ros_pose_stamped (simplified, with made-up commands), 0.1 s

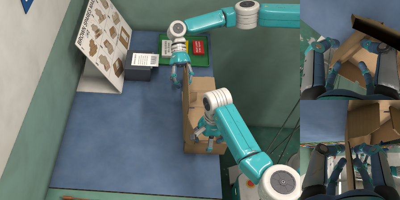R 577 -122 890, -17 81 -56, -72 29 64, 27, tips 0 -22 122, 19 0 121, 0 19 122, -19 0 121. L 488 108 867, 0 -1 -100, 100 1 0, 58, tips 0 36 123, 35 0 123, 0 -36 123, -35 0 123. Base. Camera 641 736 1821, 5 -64 -77, -100 -7 0
right_pose: {position: {x: 0.5769, y: -0.1217, z: 0.8902}, orientation: {x: -0.385, y: 0.794, z: 0.456, w: 0.114}}
right_gripper: {position: 0.0274}
right_thumb: {thumb_x: 0.0000, thumb_y: -0.0218, thumb_z: 0.1220}
right_index: {index_x: 0.0191, index_y: 0.0000, index_z: 0.1215}
right_middle: {middle_x: 0.0000, middle_y: 0.0190, middle_z: 0.1216}
right_ring: {ring_x: -0.0190, ring_y: 0.0000, ring_z: 0.1213}
left_pose: {position: {x: 0.4877, y: 0.1078, z: 0.8666}, orientation: {x: 0.702, y: 0.712, z: -0.006, w: 0.003}}
left_gripper: {position: 0.0581}
left_thumb: {thumb_x: 0.0000, thumb_y: 0.0356, thumb_z: 0.1229}
left_index: {index_x: 0.0352, index_y: 0.0000, index_z: 0.1229}
left_middle: {middle_x: 0.0000, middle_y: -0.0359, middle_z: 0.1228}
left_ring: {ring_x: -0.0353, ring_y: 0.0000, ring_z: 0.1230}
base: {forward: 0.0000, left: 0.0000, turn_left: 0.000}

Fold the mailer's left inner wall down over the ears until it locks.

right_pose: {position: {x: 0.5780, y: -0.1218, z: 0.8892}, orientation: {x: -0.384, y: 0.795, z: 0.456, w: 0.113}}
right_gripper: {position: 0.0386}
right_thumb: {thumb_x: 0.0000, thumb_y: -0.0258, thumb_z: 0.1230}
right_index: {index_x: 0.0261, index_y: 0.0000, index_z: 0.1235}
right_middle: {middle_x: 0.0000, middle_y: 0.0261, middle_z: 0.1228}
right_ring: {ring_x: -0.0260, ring_y: 0.0000, ring_z: 0.1233}
left_pose: {position: {x: 0.4871, y: 0.1093, z: 0.8544}, orientation: {x: 0.701, y: 0.713, z: -0.005, w: -0.002}}
left_gripper: {position: 0.0578}
left_thumb: {thumb_x: 0.0000, thumb_y: 0.0364, thumb_z: 0.1230}
left_index: {index_x: 0.0358, index_y: 0.0000, index_z: 0.1226}
left_middle: {middle_x: 0.0000, middle_y: -0.0341, middle_z: 0.1246}
left_ring: {ring_x: -0.0355, ring_y: 0.0000, ring_z: 0.1230}
